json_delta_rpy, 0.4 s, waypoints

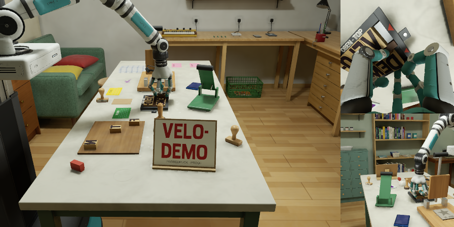R 630 326 44, 7 0 -100, 100 0 7, 34, tips 0 -43 147, 25 -8 109, 8 13 148, -8 13 148, -25 -8 108. Base. Camera 688 -1095 558, -2 91 -40, 100 2 0

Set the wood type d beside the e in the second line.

{"arm": {"position": {"x": 3.6, "y": -6.0, "z": -5.8}, "rotation": {"roll": 0.4, "pitch": 7.1, "yaw": 0.0}, "grip": 0.11, "thumb": {"thumb_x": 0.0, "thumb_y": 11.1, "thumb_z": -3.1}, "index": {"index_x": 0.4, "index_y": 0.7, "index_z": 0.3}, "middle": {"middle_x": -0.6, "middle_y": -6.4, "middle_z": -2.7}, "ring": {"ring_x": 0.5, "ring_y": -6.6, "ring_z": -2.7}, "little": {"little_x": -0.1, "little_y": -0.1, "little_z": -0.1}}, "base": {"forward": 0.5, "left": 0.5, "turn_left": 0.0}}
